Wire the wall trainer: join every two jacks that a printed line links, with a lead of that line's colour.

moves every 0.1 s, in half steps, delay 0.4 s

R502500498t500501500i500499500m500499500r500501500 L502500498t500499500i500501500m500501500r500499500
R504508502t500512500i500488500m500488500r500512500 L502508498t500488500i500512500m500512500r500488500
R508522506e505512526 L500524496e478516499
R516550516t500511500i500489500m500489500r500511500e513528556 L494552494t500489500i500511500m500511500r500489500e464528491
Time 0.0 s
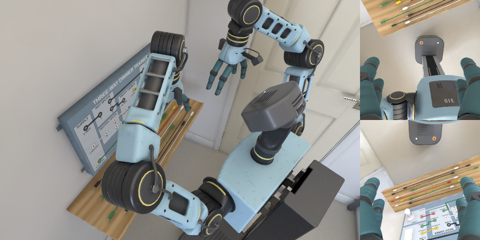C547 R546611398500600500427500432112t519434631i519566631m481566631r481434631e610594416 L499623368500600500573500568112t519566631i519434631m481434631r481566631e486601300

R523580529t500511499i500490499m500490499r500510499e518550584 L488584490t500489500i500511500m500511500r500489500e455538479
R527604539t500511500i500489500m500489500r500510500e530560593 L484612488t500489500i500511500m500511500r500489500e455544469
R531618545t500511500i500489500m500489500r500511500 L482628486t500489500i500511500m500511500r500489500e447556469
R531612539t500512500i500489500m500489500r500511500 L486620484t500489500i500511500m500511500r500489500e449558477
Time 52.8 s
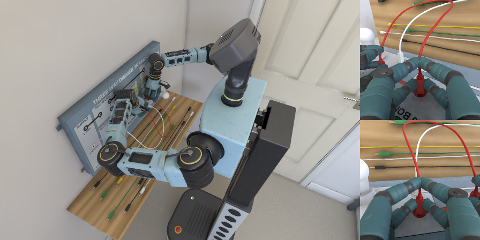C547 R473706477488599490458486410000t519496629i519505631m481510631r481489631e554649503 L462706454517585550461553424000t519503631i519494632m481490631r481511631e458659349

Rt500503497i500489492m500486492r500515492 Lt500496495i500513490m500514492r500485492
Rt500489501i500508499m500504499r500497499 Lt500511499i500492498m500496499r500503499
Rt500486502i500513501m500508500r500493500 Lt500514500i500487500m500492500r500507500
Rm500508501r500493501 Lt500514501i500485501m500492500r500507500
Rt500494501m500506501 Lt500507501i500491501m500494501r500506501
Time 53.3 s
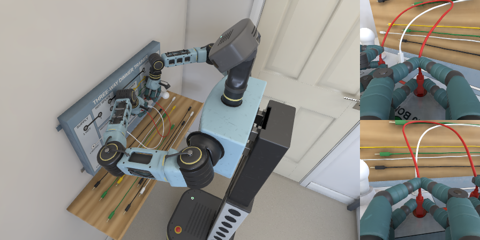C547 R474706477488599490458486410000t519496629i519505630m481510631r481489631e555649502 L462706454517585550461553424000t519504631i519494632m481490631r481511631e458659349

Rm500502500r500498500 Lt500501501i500497501m500498501r500502501
hold
Li500501500r500499500
hold
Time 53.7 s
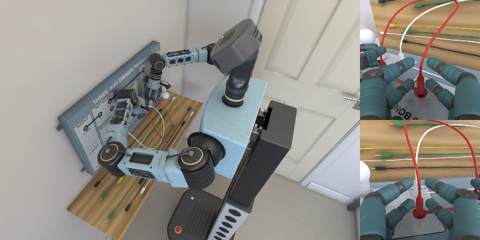C547 R475705476488599490458486410018t519482631i519517631m481518631r481482631e555649502 L463705453517585550461553424021t519519631i519482631m481482631r481518631e458659349

R504496496
R504494496 L504496494
R508480498 L502484486
R512462498500502500500 L503470474
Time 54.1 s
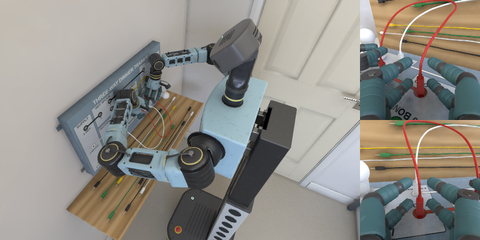C547 R474705476488599490458486410020t519482631i519518631m481518631r481481631e555649502 L462706454517585550461553424020t519518631i519482631m481482631r481519631e458659349

R520456493500508500500 L507464456498494500500
R528460483500516498500 L514470436494484498500
R541472471500528496500 L522476413490472496500
R549480463500536496500 L527482389486464492500
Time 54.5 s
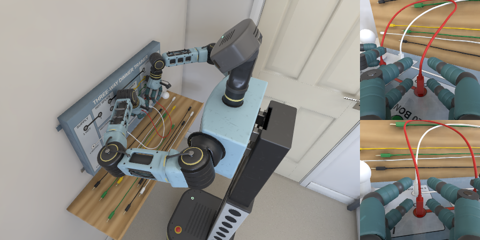C547 R475704476488599490458486410020t519482631i519518631m481518631r481481631e555649503 L462704453517585550461553424020t519518631i519482631m481482631r481519631e458659349

R555494457500542494500 L527486375484458492500
R553506455498546494500 L525492369482456492500
R551520451498546494500 L519500368482454492500
R547532449498546494500 L511510370482454490500e510486402
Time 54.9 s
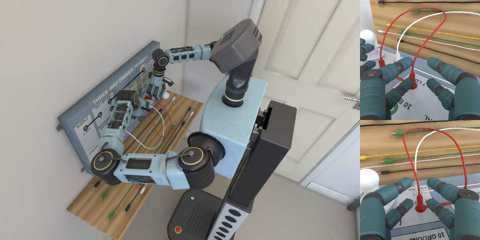C547 R480698474488599491449486415020t519482631i519518631m481518631r481481631e558646504 L464700442513586549470550419020t519518631i519482631m481482631r481518631e456657340

R543542447498546494500 L501522374482454490500
R541552447498546494500 L493532378480454489500
R541562447498546494500 L483544382480454489500
R543568451500546494500 L475554383480454489500
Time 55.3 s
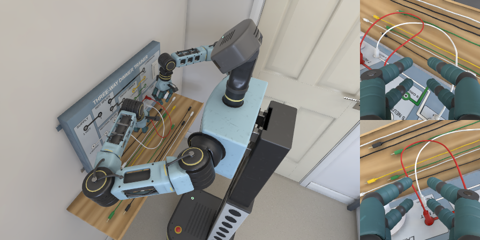C547 R489700466489599494426488434020t519482631i519518631m481518631r481481631e563647504 L468699418504590543497543410020t519518631i519482631m481482631r481518631e455655319

R545574457500546494500 L469562387482454492500
R545578465500546494500e502530494 L465566391482454492500
R545582475498546496500e508526494 L461570395482454492500
R544582485498546496500 L457574397482454492500
